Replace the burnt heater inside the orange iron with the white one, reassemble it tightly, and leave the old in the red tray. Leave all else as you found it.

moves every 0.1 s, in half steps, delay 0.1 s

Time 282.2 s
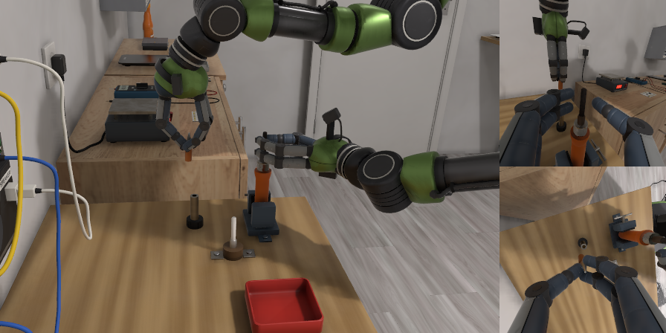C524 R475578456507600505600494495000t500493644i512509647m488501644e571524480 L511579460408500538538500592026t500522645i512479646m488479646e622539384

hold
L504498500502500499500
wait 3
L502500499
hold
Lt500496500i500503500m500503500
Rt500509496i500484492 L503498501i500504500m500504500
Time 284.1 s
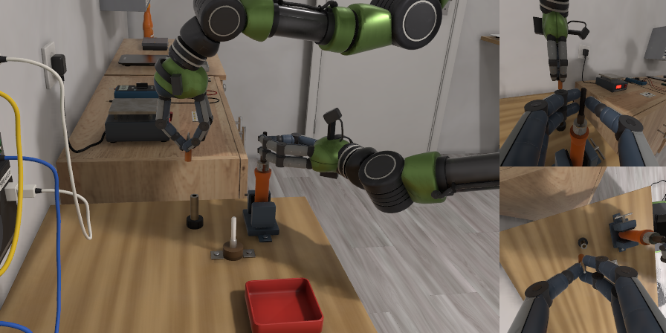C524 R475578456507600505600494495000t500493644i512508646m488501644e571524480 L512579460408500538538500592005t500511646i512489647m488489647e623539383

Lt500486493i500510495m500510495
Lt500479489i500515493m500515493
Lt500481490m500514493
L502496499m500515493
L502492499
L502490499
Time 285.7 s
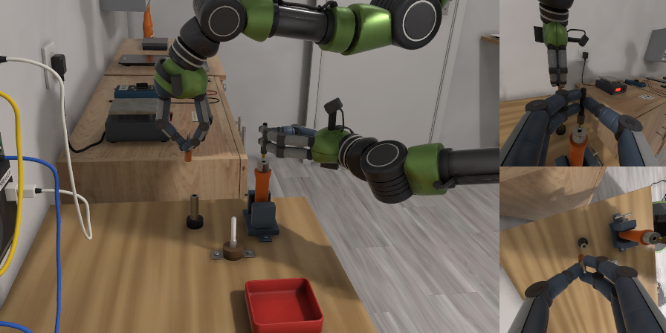C524 R475578456507600505600494495000t500493644i512508646m488501644e571524480 L512575460408500538538499592002t500509644i512490646m488490646e624539382

L506488485496506500500t500484492m500514493
L511480465493512499500t500485493i500513494m500513494
L515488435487520498500t500486494i500512495
L521504413482526496500t500487494m500512495
L524518398476530493500i500511495m500511495
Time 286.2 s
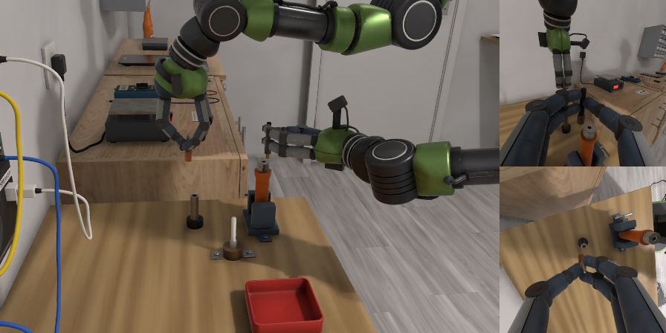C524 R475578456507600505600494495000t500493644i512508646m488501644e571524480 L514573450412504548548505587002t500510644i512490646m488491646e631538382

L525524395474530489500t500487494
L525528400471526484500
L523530408467520481500i500510496
L519530417466516480500
L518528424467510477500
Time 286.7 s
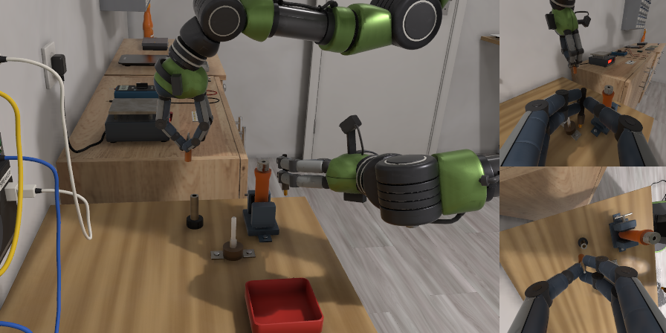C524 R475578456507600505600494495000t500493644i512508646m488501644e571524480 L520580428425527560565517574002t500510644i512490646m488491646e633538387

L516528432466506475500
L516528437465504473500t500488495
L513528441465502473500
L513528445467498472500
L513530448467496472500m500510496
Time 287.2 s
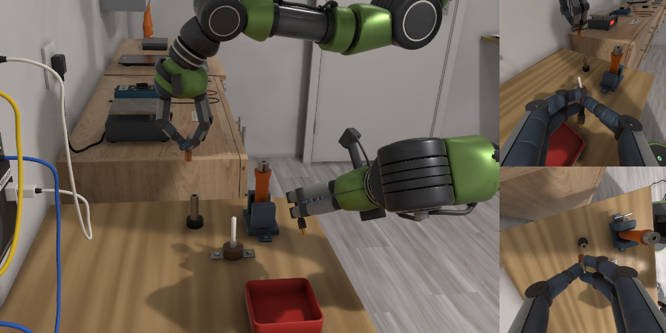C524 R475578456507600505600494495000t500493644i512508646m488501644e571524480 L523587415435554553571521567002t500510644i512490646m488491646e631538389

L512530450469494471500
L511530453469492471500
L512530455469490471500
L512532455469488471500
L513532457470488473500
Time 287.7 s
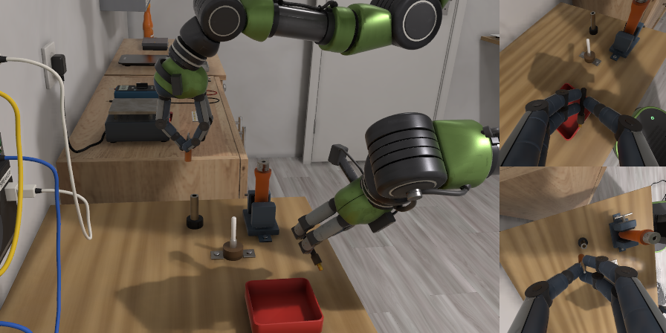C524 R475578456507600505600494495000t500493644i512508646m488501644e571524480 L526595403447578534572520566002t500510644i512490646m488490646e628538388

L509532459471486472500
L510528463472488474500
L506518474482490483500
Rt500508497i500483492 L505508488491496491500
hold
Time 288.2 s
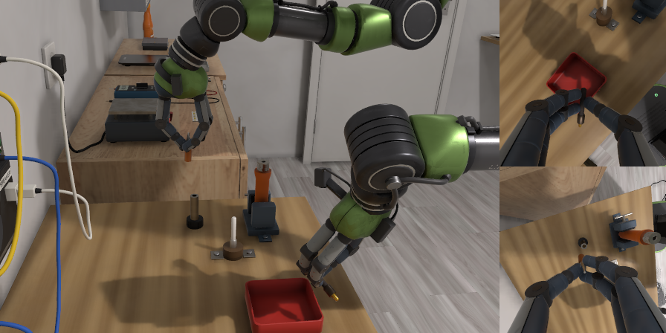C524 R475578456507600505600494495000t500493644i512508646m488501644e571524480 L528602394461591513570520569002t500510644i512490646m488490646e623539387

hold
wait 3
Rt500510496i500484492
L499500503
hold
hold
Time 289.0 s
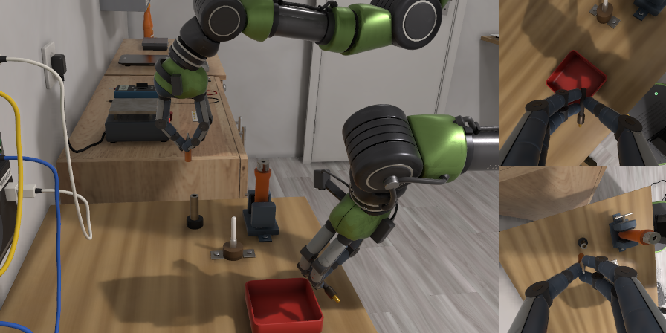C524 R475578456507600505600494495000t500492645i512508646m488501644e571524480 L528602394461591513570520568002t500510644i512490646m488490646e623539387

hold
L485508506t500489495m500511495
L468518513
L450528518
L447536520
L457542517
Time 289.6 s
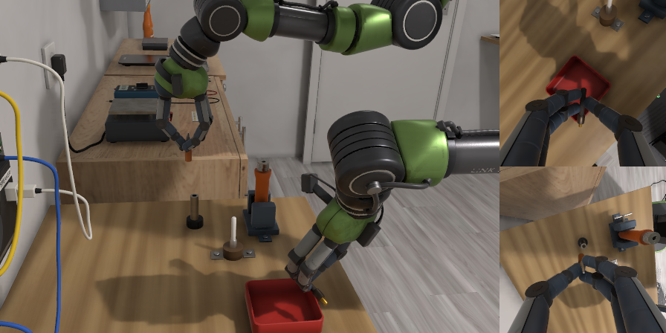C524 R475578456507600505600494495000t500492645i512508646m488501644e571524480 L522606396461591513570520568002t500510644i512490646m488490646e615539386

L470544512
L483538507498500501500
L491530505
L496518502
hold
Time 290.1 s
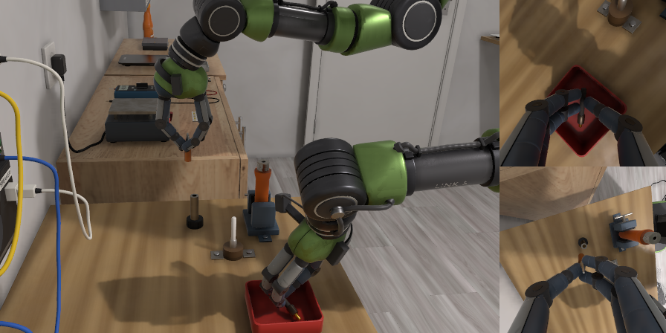C524 R475578456507600505600494495000t500492645i512508646m488501644e571524480 L516615398461591512570521568002t500510644i512490646m488490646e609539386

hold
hold
Lt500491497i500508497m500508497
L501498502t500497499i500503499m500503499
Lt500501500i500499500m500499500
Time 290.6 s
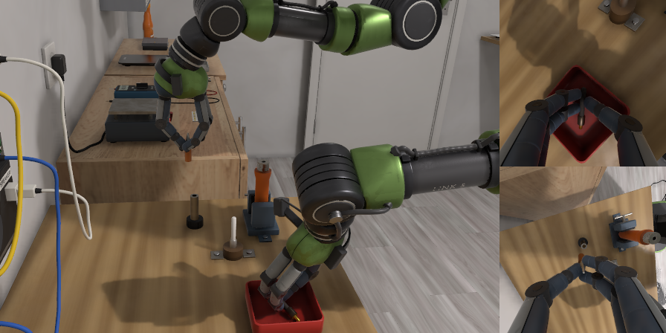C524 R475578456507600505600494495000t500492645i512508646m488501644e571524480 L516615398461591512570521568003t500510645i512490646m488491646e608539386

Lt500502500i500498500m500498500
Lt500503500i500497500m500497500
Lt500504500i500496500m500496500
Lt500509500i500492500m500491500
Li500492500
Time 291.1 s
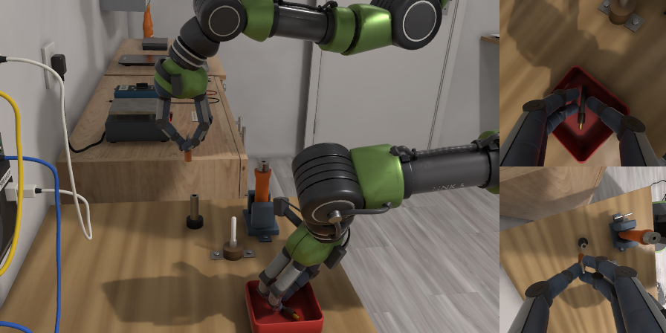C524 R475578456507600505600494495000t500492645i512508646m488501644e571524480 L515615398461591512570521568013t500516645i512485646m488485646e608539386

Lt500506500
Lt500503500
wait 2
L503494501
L508480498
L518462495
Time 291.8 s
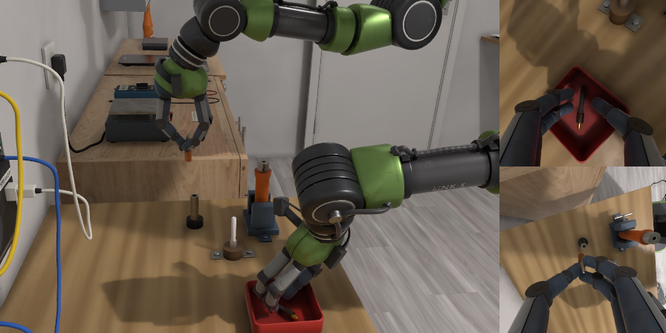C524 R475578456507600505600494495000t500492645i512508646m488501644e571524480 L515615398461591512570521568025t500522645i512479646m488480646e608539386

L537448489
L555442484503500501500
L563448486510504506500
L557456492520508512500
L537470505527510517500
